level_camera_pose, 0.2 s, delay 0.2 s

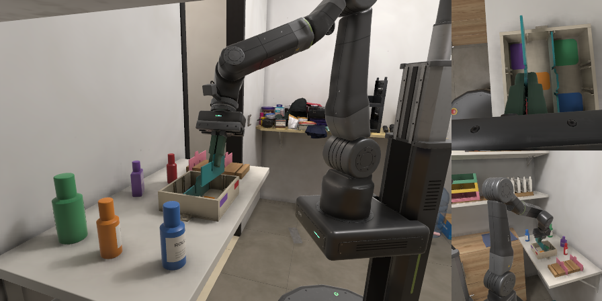R -25 179 597, -15 88 -45, -94 1 33, 2. Camera 284, 0 25 97, 100 0 0
R494545399485588455406501533002

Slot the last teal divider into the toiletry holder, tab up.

R494546399485588455406501533000
